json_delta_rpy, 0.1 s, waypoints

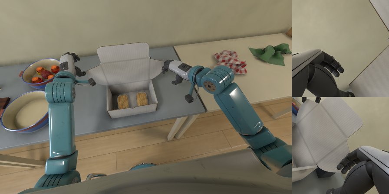R 492 -186 159, 42 9 -90, 78 47 41, 50, tips 15 14 124, 21 79 126, 4 79 125. L 603 211 184, 67 -7 -74, -73 -28 -63, 50, tips 15 -14 125, 21 -79 126, 4 -79 126. Base. Camera 130 -12 573, 54 -10 -83, -17 -98 0

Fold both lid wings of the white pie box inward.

{"right": {"position": {"x": 35.9, "y": -26.6, "z": 10.0}, "rotation": {"roll": 9.6, "pitch": -3.8, "yaw": -14.6}, "thumb": {"thumb_x": 0.1, "thumb_y": -0.3, "thumb_z": 0.0}, "index": {"index_x": 0.0, "index_y": 0.2, "index_z": 0.0}, "middle": {"middle_x": 0.0, "middle_y": -0.2, "middle_z": 0.1}}, "left": {"position": {"x": -0.7, "y": 0.0, "z": -0.8}, "thumb": {"thumb_x": -0.1, "thumb_y": -0.2, "thumb_z": 0.0}, "index": {"index_x": -0.1, "index_y": 0.2, "index_z": 0.0}, "middle": {"middle_x": 0.0, "middle_y": 0.2, "middle_z": 0.0}}, "base": {"forward": 0.1, "left": -0.2, "turn_left": 0.0}}
